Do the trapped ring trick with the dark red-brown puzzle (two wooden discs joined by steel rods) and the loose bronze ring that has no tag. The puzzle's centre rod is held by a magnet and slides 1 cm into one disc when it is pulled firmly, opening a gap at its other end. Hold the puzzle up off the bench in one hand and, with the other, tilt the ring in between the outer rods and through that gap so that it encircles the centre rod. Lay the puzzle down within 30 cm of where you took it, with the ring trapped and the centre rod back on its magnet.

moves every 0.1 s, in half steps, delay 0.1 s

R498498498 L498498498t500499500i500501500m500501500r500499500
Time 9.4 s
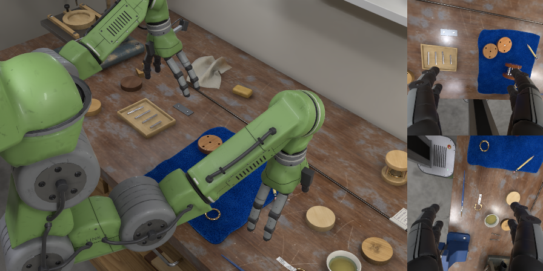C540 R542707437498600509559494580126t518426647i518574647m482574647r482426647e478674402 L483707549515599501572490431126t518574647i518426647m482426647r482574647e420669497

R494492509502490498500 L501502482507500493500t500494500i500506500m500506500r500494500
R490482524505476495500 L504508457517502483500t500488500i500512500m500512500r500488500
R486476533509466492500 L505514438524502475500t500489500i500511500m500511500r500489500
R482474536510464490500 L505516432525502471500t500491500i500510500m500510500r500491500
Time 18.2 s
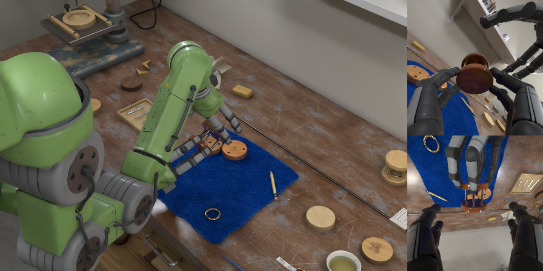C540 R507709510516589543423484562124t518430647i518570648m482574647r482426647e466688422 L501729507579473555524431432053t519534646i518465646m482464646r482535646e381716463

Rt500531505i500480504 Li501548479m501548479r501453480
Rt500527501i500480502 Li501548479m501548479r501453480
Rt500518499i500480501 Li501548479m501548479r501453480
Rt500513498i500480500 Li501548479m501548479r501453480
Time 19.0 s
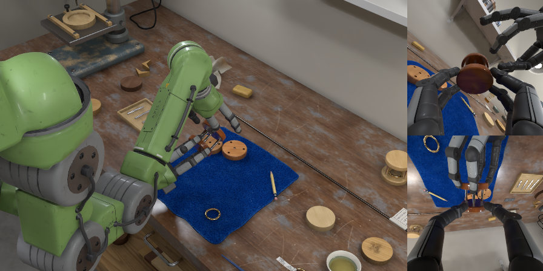C540 R507709510516589543423484562026t518481650i518523651m482574647r482426647e466688422 L501729507579473555524431432053t519534646i518465646m482464646r482535646e381716463

R500502500t500503498i500494497 Li502548479m502548479r502453480
R503518506500502500500i500495497 Li502548479m502548479r502453480
R507538513498504500500 Li502548479m502548479r502453480
R507546517498504500500 Li502548479m502548479r502453480
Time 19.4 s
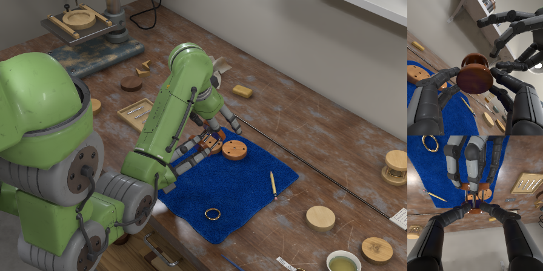C540 R508711511516589542424484563014t518485647i518516647m482574647r482426647e467688422 L500729507579473555524431432053t519534646i518465646m482464646r482535646e381716463

R507544517 Li502548479m502548479r502453480
R505538515502502500500 Li502548479m502548479r502453480
R504530511 Li502548479m502548479r502453480
R504522509 Li502548479m502548479r502453480
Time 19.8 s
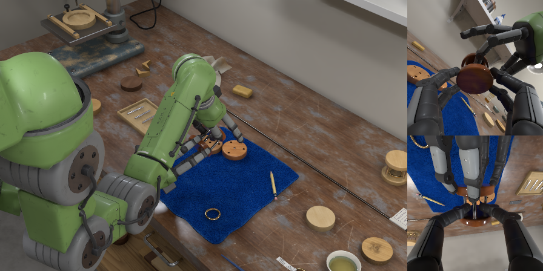C540 R509721515517590541425484565014t518485647i518515647m482574647r482426647e467691424 L501729508579473555524431432053t519534646i518465646m482464646r482535646e381716463

R501518506 Li502548479m502548479r502453480
R500510502 Li502548479m502548479r502453480
Lt499468489i502548479m502548479r502453480
Li502548479m502548479r502453480
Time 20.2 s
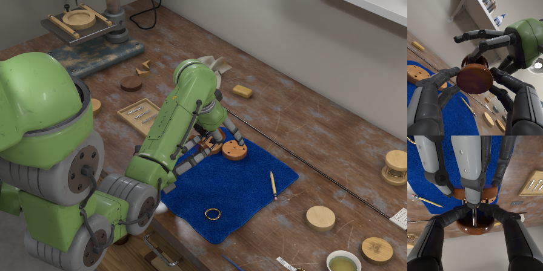C540 R510724516517589542425484565013t518486647i518515646m482574647r482426647e467692424 L501729507579473555524431432053t519534646i518465646m482464646r482535646e381716463

R498498498 Li502548479m502548479r502453480
Ri500490498 Li502548479m502548479r502453480
Rt500510499i500483493 Li502548479m502548479r502453480
Rt500520492i500484493 Li502548479m502548479r502453480
Ri500484492 Li502548479m502548479r502453480
Rt500522486i500484491 Li502548479m502548479r502453480
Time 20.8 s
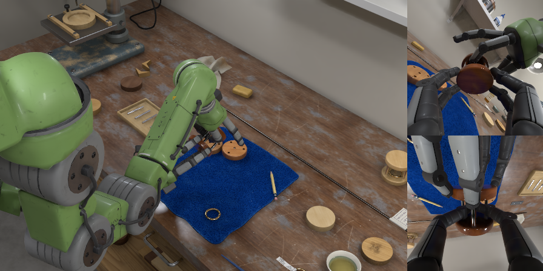C540 R510724516517589542425484565000t518493646i518507644m482574647r482426647e467692424 L501729507579473555524431432053t519534646i518465646m482464646r482535646e381716463

Rt500526482 Li502548479m502548479r502453480
Rt500526481 Li503547479m503548479r503453480
Rt500520487 Li503548479m503548479r503453480
Rt500510494 Li503548479m503548479r503453480
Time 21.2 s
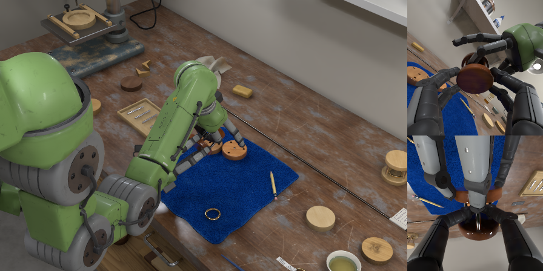C540 R510725516517589541425484565000t518501641i518509645m482574647r482426647e467692424 L500728508578472555523431432053t520534646i518465646m482465646r482535646e381716463

Rt500506496 Li503547479m503548479r503453480
Rt500506496 L502504498i503547479m503548479r503453480
Rt500507496 Li503547479m503548479r503453480
Rt501512493 Li503547479m503547479r503453480
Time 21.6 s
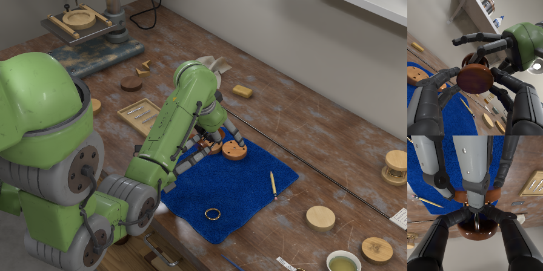C540 R510725516517589541425484565000t518499643i518505643m482574647r482426647e467692424 L500728507579472555523431432053t520534646i518465646m482465646r482535646e381716463

Rt501514491 Li503547479m503547479r503453480
R497488496 Li503547479m503547479r503453480
R495482495 Li503547479m503547479r503453480
R490482492 Lt498467488i503547479m503547479r503453479
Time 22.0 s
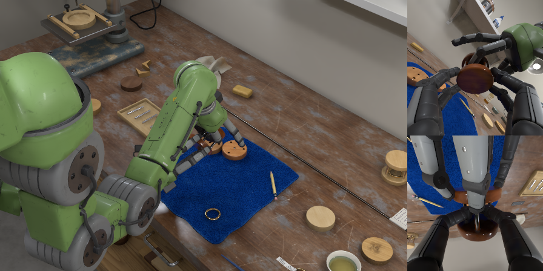C540 R510725516517589541425484565000t519501642i518504643m482574647r482426647e467692424 L500728507579472555523431431053t520534646i518465646m482465646r482535646e381716463

R488484488 Li503547479m503547479r503453479
R485490485 Li503546479m503547479r503453479
R483492483
R488488490
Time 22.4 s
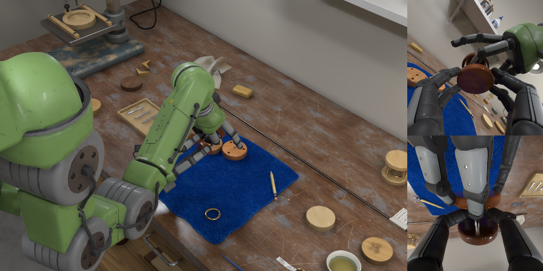C540 R509725514517589541425484565000t519500642i518504643m482574647r482426647e466693422 L500728507578471555523431431053t519535646i518466646m482466646r482536646e381716463

hold
hold
Rt500492503i500509502
R493486495t500479504i500513503
Rt500480503i500513503
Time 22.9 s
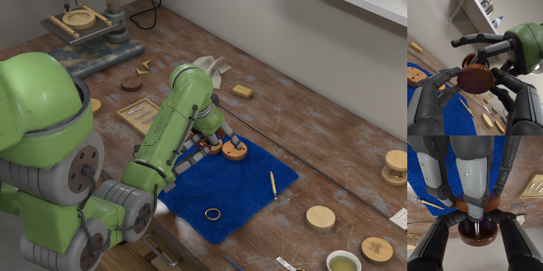C540 R508725514517589542425484565000t519498643i518506644m482574647r482426647e466693421 L500728507579471555523431431053t519535646i518467646m482466646r482536646e380716463

Rt500481501i500512502
Rt500498501i500503501
Rt500506501i500497500
Rt500509500
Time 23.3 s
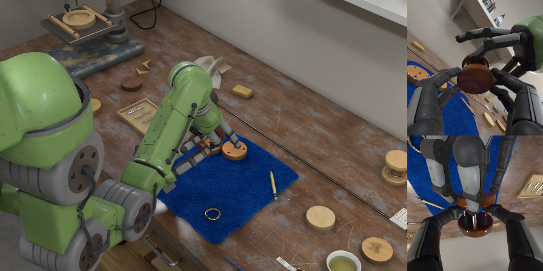C540 R508723513517589542425484565029t519475647i518521647m482574647r482426647e466693421 L501729508579473555524431432053t519535646i518466646m482466646r482536646e381716463

Rt500506500i500496500
hold
hold
hold
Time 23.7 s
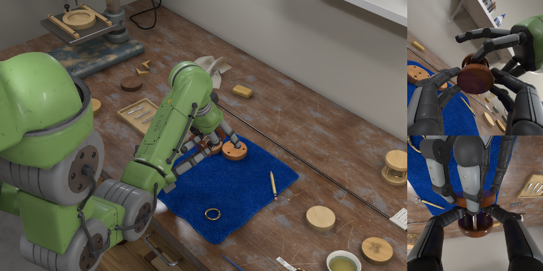C540 R508723513517589542425484565015t519485647i518515647m482574647r482426647e466693421 L501729508579473555524431432053t519535646i518466646m482466646r482536646e381716463

R495464487
R497432474
R508426458
R522440445
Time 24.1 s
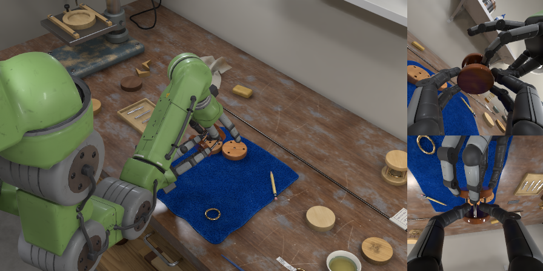C540 R507715510517589542425484564014t519485647i518515647m482574647r482426647e466691421 L501729508579473555524431432053t519535646i518466646m482466646r482536646e381716463

R537450436
R541458437
R527474458
hold
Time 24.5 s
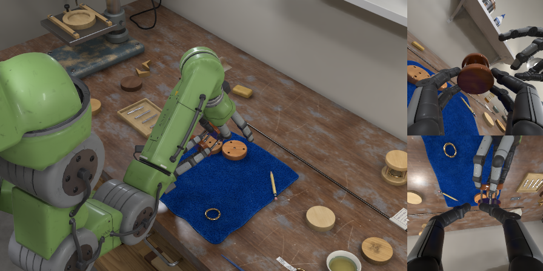C540 R515705498517589542425484564014t519485647i518515647m482574647r482426647e467689416 L501729507579473555524431432053t519535646i518466646m482466646r482536646e381716463

R499498496
hold
hold
Rt500492503i500508503
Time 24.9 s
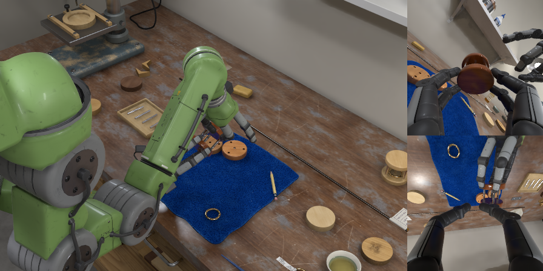C540 R515705497517589542425484565014t519485647i518515647m482574647r482426647e468688416 L501729508579473555524431432053t519535646i518466646m482466646r482536646e381716463

Rt500473505i500527505
Rt500454502i500546502
Rt500454497i500548497
Ri500533494
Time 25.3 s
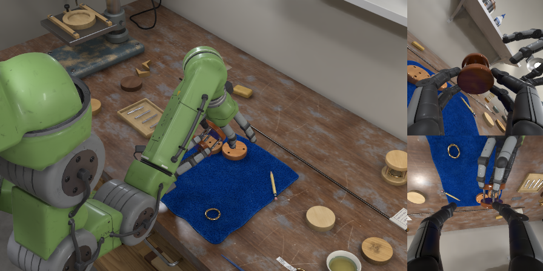C540 R515705497517589542425484565086t519448652i518550652m482574647r482426647e468688416 L501729507579473555524431432053t519535646i518466646m482466646r482536646e381716463

Rt499484496
Ri500506498
Rt500498499
R499500496500498500500t500504500i500497500m500497500r500503500 L498500498500498502500
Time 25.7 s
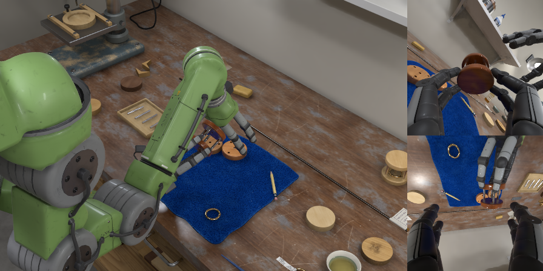C540 R515705497517589542425484565126t518425647i518574647m482574647r482426647e468688416 L501729508579473555524431432053t519535646i518466646m482466646r482536646e381716463

R498510488496486499500t500510500i500491500m500492500r500508500 L494504501506494511500
R498520480491472498500t500512500i500489500m500488500r500512500 L489508504514490520500
R499526474489466496500t500510500i500489500m500489500r500511500 L485510507519488525500
R497528472489464496500t500507500i500489500m500489500r500511500 L487510507519488527500
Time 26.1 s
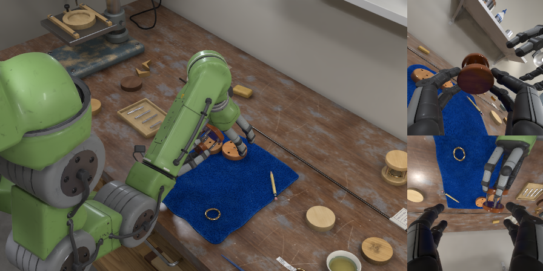C540 R515708495512591540417487555110t518437647i518563647m482563647r482437647e468688415 L499731508579477557534438429053t519535646i518466646m482466646r482536646e379716463

R497528472489464496500t500505500i500489500m500489500r500511500 L487510507517488527500
R497528474489466496500t500505500i500489500m500489500r500511500 L487510505517488527500
R499528474489466496500t500506499i500489499m500489499r500511499 L487510507517488527500
R499528474489466496500t500507499i500489495m500489495r500511495 L487512507519488527500
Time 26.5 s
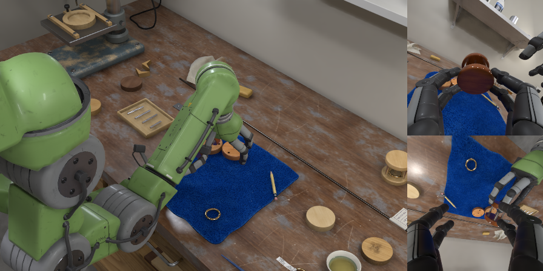C540 R514714489506593535406493533089t518445647i518550647m482550647r482450647e468688412 L497734510577485562551456426053t519535646i518466646m482466646r482536646e377715463

R497528474489466496500t500508500i500488490m500488490r500512490 L487512507519488527500
R497526474489466496500t500509498i500487485m500487485r500513485 L487510507517488527500
R497528474489466496500t500509495i500489489m500489489r500511489 L487510507517486527500
R495530474489466496500t500509491i500490494m500490494r500510494 L487510505517486527500
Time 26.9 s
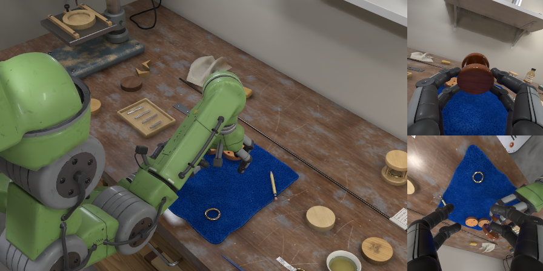C540 R514720484500596529400498509061t518456645i518532634m482532634r482468634e468688411 L494737512574492567564477427053t519535646i518466646m482466646r482536646e376715463

R493534475489464496500t500509488i500491498m500491498r500509498 L487510505517488527500
R492540477489464496500t500511489i500489499m500489499r500511499 L487512507517490525500
R484556483491468496500t500509494i500489500m500489500r500511500e490506492 L491508504511492516500
R476572490491470498500t500508497i500495500m500495500r500505500e486514492
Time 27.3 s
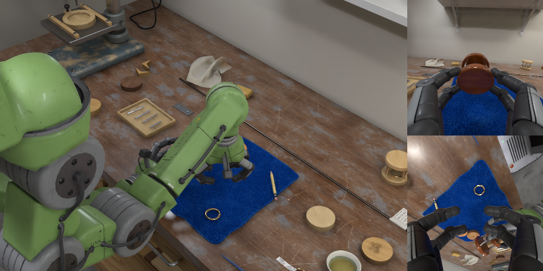C540 R513728479496598521401500483035t518469632i518521631m482521631r482479631e467688409 L492739514569497572572499431053t519535646i518466646m482466646r482536646e376715463

R466582502493480497500t500508499i500496500m500496500r500504500e484522493
R462584513t500510500
R463572517t500502499i500496498m500496498r500504498
R470556516t500507496i500487493m500487493r500513493
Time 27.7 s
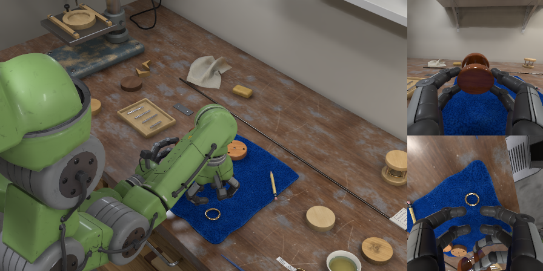C540 R506746480496599516404500472019t518480631i518515631m482515631r482485631e464692408 L492739514568497573573500432053t519535646i518466646m482466646r482536646e376715463

R483530507502500500500t500504500i500500501m500500501r500500501
R492510501t500505501i500503502m500503502r500497502 L500498498
Rt500502502
Rt500501501i500503501
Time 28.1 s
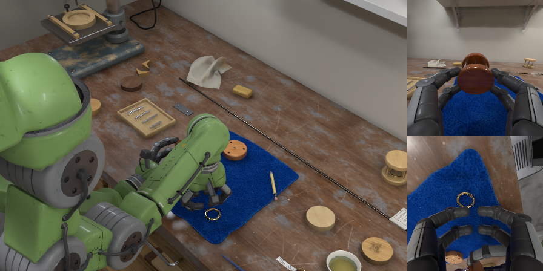C540 R503751482496599517404500472012t518485630i518513630m482513630r482487630e463695408 L492739514568497573573500431053t519535646i518466646m482466646r482536646e376715463

R500502498
R500516500
R500532502500500502500
R498536500
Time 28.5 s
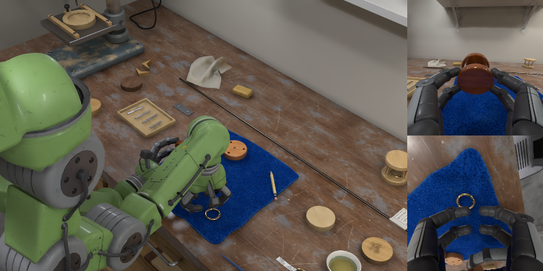C540 R503754482495599517404500472013t518485631i518514630m482514630r482486630e463695408 L492739514568497573573500431053t519535646i518466646m482466646r482536646e376715463

R500532500
R500524498
R500516498 L498498498
R498508498
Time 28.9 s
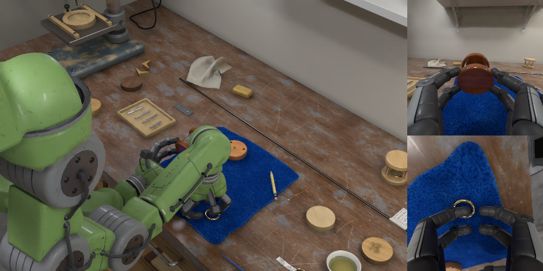C540 R504760482495598517404499472013t518485631i518515630m482514630r482486630e463697408 L492739514568497573573500431053t519535646i518466646m482466646r482536646e376715463

hold
hold
hold
Rt500506500i500495500m500496500r500504500
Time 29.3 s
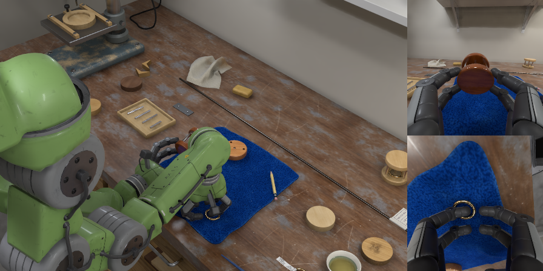C540 R504760482495598517404500472013t518485631i518514630m482514630r482486630e463698408 L492739514569497573573500431053t519535646i518466646m482466646r482536646e376715463

R498500498
Rm500495500r500505500
Rt500504500i500501500m500495500r500505500
Ri500501500m500495500r500505500
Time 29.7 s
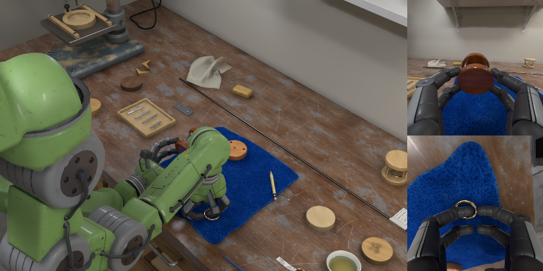C540 R504760482495598517404500472005t518491631i518511631m482510630r482490630e463698408 L492739514568497573573500431053t519535646i518466646m482466646r482536646e376715463

Rt500504500m500495500r500505500
Rt500499500m500495500r500505500
Rm500495500r500505500 Lt500466488i499546480m499546480r499452480
Rm500494499r500506499
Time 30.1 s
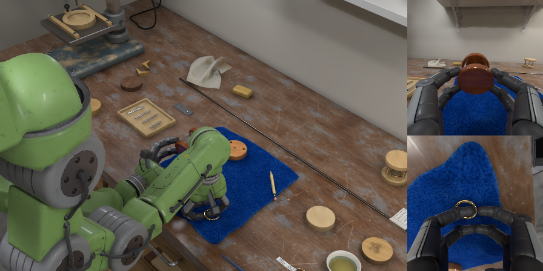C540 R504760482495598517404500472004t518493631i518512631m482506632r482494632e463698408 L492739514568497573573500431053t519535646i518466646m482466646r482536646e376715463

Rt500502499i500497499m500496497r500504497
Rt500504498i500494497m500493494r500507494
Rt500506497i500492496m500490493r500510493
hold
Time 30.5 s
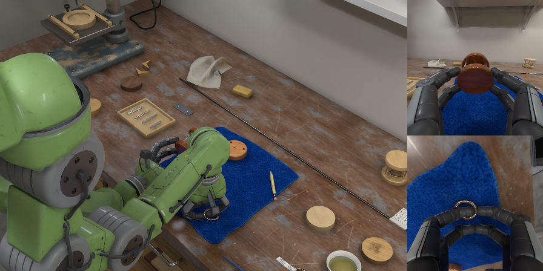C540 R504760482495598517404500472001t518493630i518511630m482506631r482494631e463698408 L492739514568497573573500431053t520535646i518466646m482466646r482536646e376715463

hold
R498496498
R498492498
R500486498t500503499i500496498m500493496r500507496
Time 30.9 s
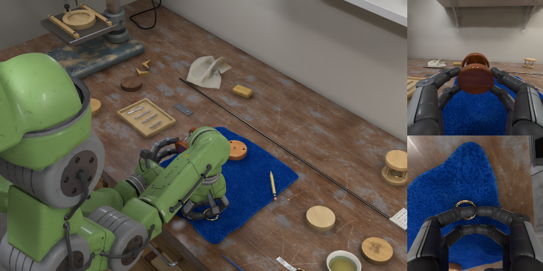C540 R504760482495598517404500472000t518494630i518510629m482506631r482494631e463698408 L492739514568497573573500431053t520535646i518466646m482466646r482536646e376715463

R500480498t500501499i500498499m500495497r500505497
R500474498
R498470500
R498464500t500502499
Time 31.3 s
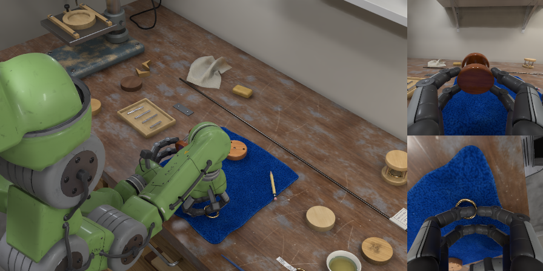C540 R504756482495598517404500472000t518494630i518510630m482506631r482494631e463697408 L492739514569497573573500431053t520535646i518466646m482466646r482536646e376715463

R498458498
R500454498
R500456500
R500464498
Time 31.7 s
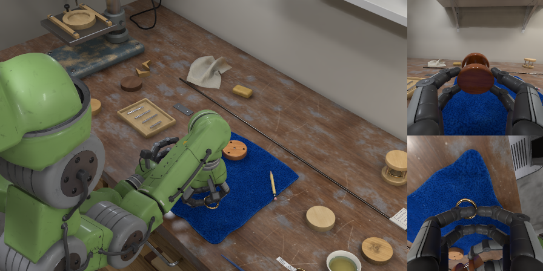C540 R504747482495598517404500472000t518494630i518510630m482506631r482494631e463694408 L492739514568497573573500431053t520535646i518466646m482466646r482536646e376715463

R498474498
R498484498
R498492498
hold
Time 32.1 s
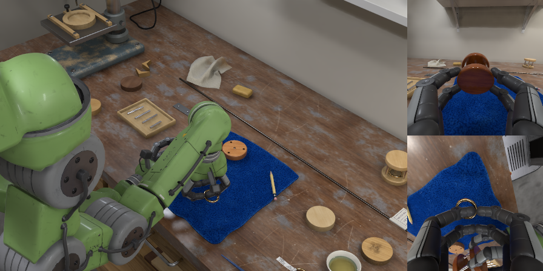C540 R504743482495598517404500472000t518494630i518510630m482506631r482494631e464693409 L492739514568497573573500431053t520535646i518466646m482466646r482536646e376715463

hold
R500474520495498497500
R500448543490496492500
R500432553490494490500
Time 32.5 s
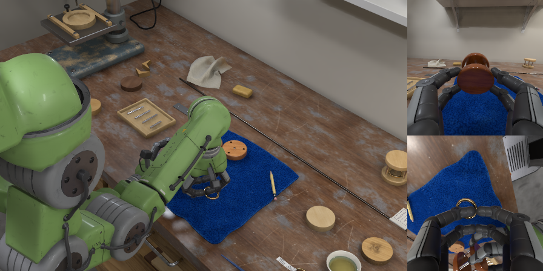C540 R504739485496599515404501471000t518494630i518510630m482506631r482494631e464692410 L492739513568497573573500431053t520535646i518466646m482466646r482536646e376715463

R500436553488494490500
R498438553490494492500
R490444557490494492500
R479456559493496493500
